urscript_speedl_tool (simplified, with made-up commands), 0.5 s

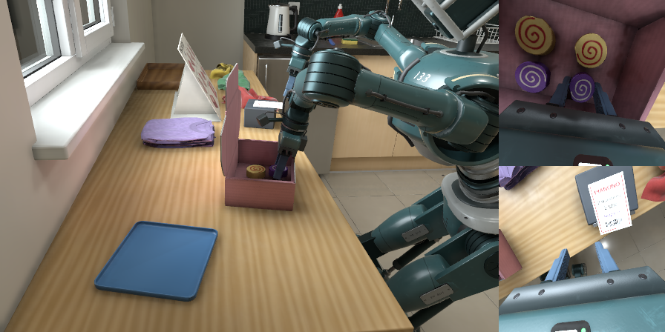R 144 336 1287, -24 97 5, 22 0 98, 50. L 95 464 941, -23 97 3, 8 -1 100, 43. Base. Camera 488, 2 43 90, 100 -4 0

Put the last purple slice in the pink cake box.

right: speedl(in_tool([0.000, 0.000, 0.000, 0.00, 0.00, 0.00]), a=5)
right: rq_move(140)
left: speedl(in_tool([-0.003, 0.000, 0.008, 0.00, -0.02, 0.00]), a=5)
left: rq_move(112)
set_base([0.000, 0.000, 0.000])
